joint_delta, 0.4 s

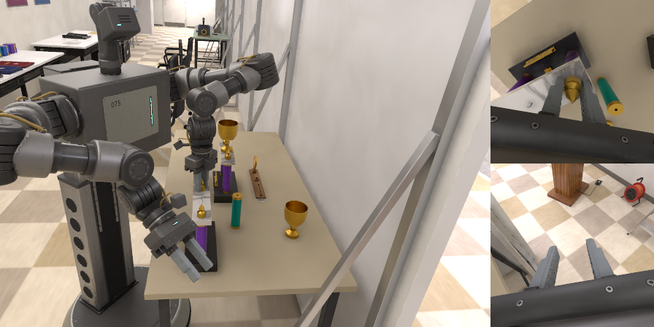R joints 111 43 -120 123 -57 -50 149, 615 -287 269, 82 -4 -57, 11 -97 22, 40. L joints 109 7 -103 133 -70 6 -148, 349 72 205, 1 0 -100, 6 100 0, 25. Torso joints 727. Base. Camera 930 -713 786, -42 79 -45, 86 50 7

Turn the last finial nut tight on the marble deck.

L500499500500500500496516 B500500500
